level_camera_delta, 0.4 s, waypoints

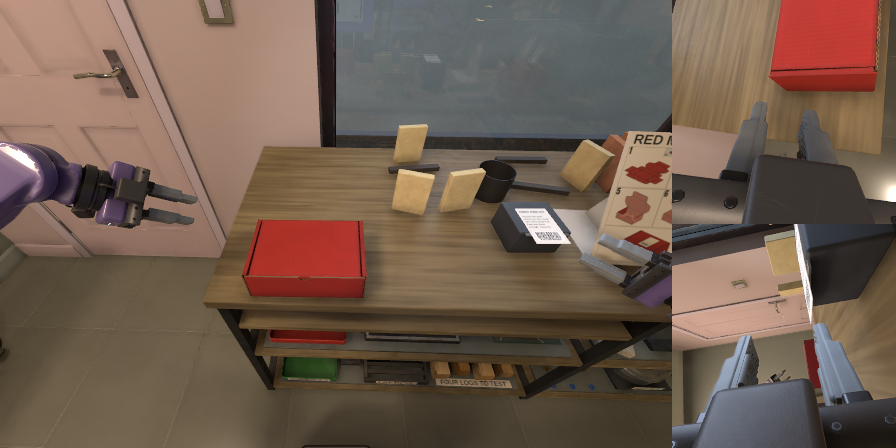R 531 452 361, -70 0 72, 0 100 0, 50. L -280 362 387, 65 66 37, -3 50 -86, 30. Base. Head 0 46. Camera 1338, 0 72 70, 100 0 0

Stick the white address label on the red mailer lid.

R465530535500499499492 L500500500 B500500500 E500500
